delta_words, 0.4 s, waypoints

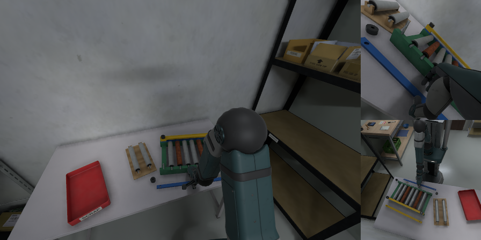R 63 745 426, 0 100 -5, -20 4 98, 19, tips 17 24 107, 17 72 108, 6 44 74. Base. Head -5 37. Camera 760, 0 60 80, 100 0 0

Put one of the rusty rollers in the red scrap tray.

R up 42 close 1t500500500i500499500m500500500
